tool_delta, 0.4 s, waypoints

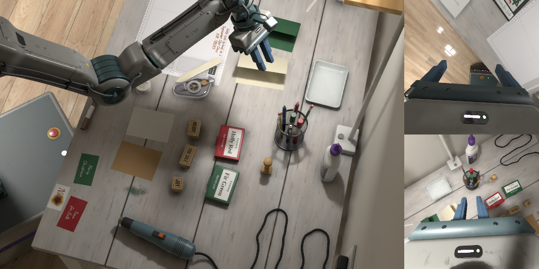R 141 1421 872, 37 87 -34, -65 -2 -76, 21. L -191 1501 1483, 0 100 0, 50 0 -86, 110. Camera 1698, -1 90 43, 100 1 0

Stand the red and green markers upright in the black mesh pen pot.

done
